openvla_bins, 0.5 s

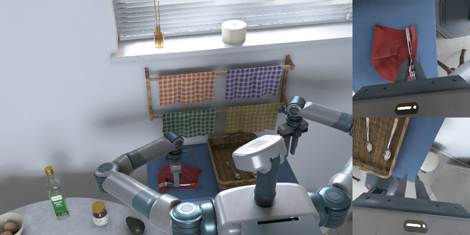R 525 163 1809, 5 82 58, 94 -24 26, 26. L 2 310 1868, 5 81 59, 5 58 -81, 19. Base. Camera 1364, -5 -81 -58

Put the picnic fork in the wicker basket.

128 128 128 128 128 128 52 129 132 131 126 128 129 38 128 128 128
